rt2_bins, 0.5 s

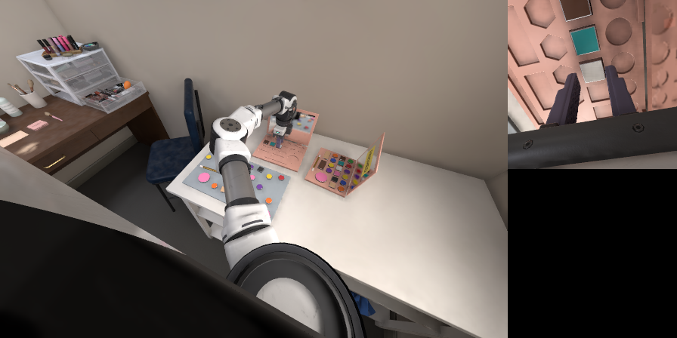R 866 185 40, 0 0 -100, 100 -2 0, 30. Base. Camera 239 32 623, 56 27 -78, 43 -90 0

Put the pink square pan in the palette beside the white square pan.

0 53 111 150 127 126 73 171 128 128 128
